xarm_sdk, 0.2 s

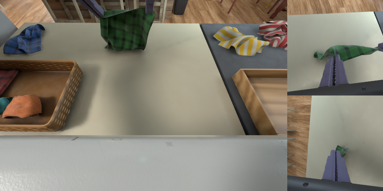R 569 -19 967, 41 0 -91, -91 0 -41, 2. L 576 153 952, 34 -42 -84, -16 -91 39, 3. Base. Head 0 60. Camera 137 0 1144, 50 0 -87, 0 -100 0
right.set_servo_cartesian([568.9, -18.7, 966.6, -155.6, 0.0, -90.2])
right.set_gripper_position(12)
left.set_servo_cartesian([576.1, 152.6, 951.5, 155.3, -22.0, -0.2])
left.set_gripper_position(20)
base.move(0.0, 0.0, 0.0)
head.move(0.0, 59.9)

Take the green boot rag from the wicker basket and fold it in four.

right.set_servo_cartesian([542.0, -31.7, 939.6, -156.1, 0.0, -90.2])
right.set_gripper_position(1)
left.set_servo_cartesian([552.1, 139.6, 926.5, 155.3, -21.9, -0.3])
left.set_gripper_position(37)
base.move(-0.1, 0.0, 0.0)
